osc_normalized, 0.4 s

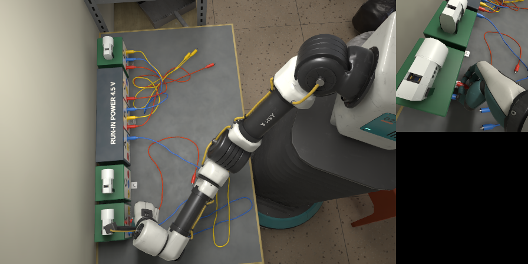R 453 -507 35, 41 -21 -89, -89 -30 -34, 0, tips 18 36 106, 19 56 107, 7 45 62, -10 43 56, -22 42 50. Base. Camera 390 -313 1094, -27 -10 -96, -35 94 0

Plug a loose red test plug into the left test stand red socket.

[0.016, -0.035, 0.008, 0.000, 0.000, 0.000, 1.00, 0.001, 0.022, -0.019, 0.002, -0.019, -0.019, 0.000, 0.000, 0.000, 0.000, 0.000, 0.000, 0.000, 0.000, 0.000, 0.000, 0.000, 0.000]
